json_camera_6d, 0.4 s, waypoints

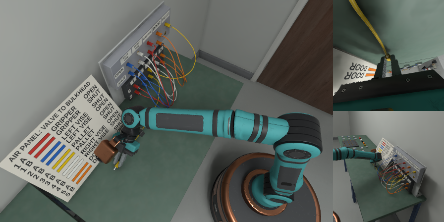R -206 219 870, -37 88 31, 86 45 -24, 14. Camera 897, 2 -49 -87
{"arm": {"position": [-0.206, 0.219, 0.870], "rotation": [0.344, -0.180, 0.922, 0.863, 0.446, -0.236], "gripper": 0.014}}

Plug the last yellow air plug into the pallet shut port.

{"arm": {"position": [-0.095, 0.161, 0.840], "rotation": [0.517, -0.058, 0.854, 0.661, 0.661, -0.355], "gripper": 0.000}}
